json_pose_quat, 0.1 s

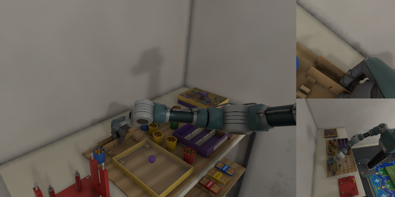R 726 31 878, 13 0 -99, 99 0 13, 1, tips 15 39 125, 24 54 126, 6 54 126, -10 40 66, -21 39 59. Base. Camera 138 457 1412, 64 -64 -43, -70 -71 2
{"arm": {"position": [0.726, 0.031, 0.878], "rotation": [0.048, 0.705, 0.706, 0.046], "gripper": 0.001, "thumb": [0.015, 0.039, 0.125], "index": [0.024, 0.054, 0.126], "middle": [0.006, 0.054, 0.126], "ring": [-0.010, 0.040, 0.066], "little": [-0.021, 0.039, 0.059]}, "base": [0.000, 0.000, 0.000]}

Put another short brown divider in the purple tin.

{"arm": {"gripper": 0.000, "thumb": [0.016, 0.046, 0.122], "index": [0.023, 0.051, 0.124], "middle": [0.006, 0.051, 0.124], "ring": [-0.010, 0.040, 0.064], "little": [-0.021, 0.039, 0.057]}}
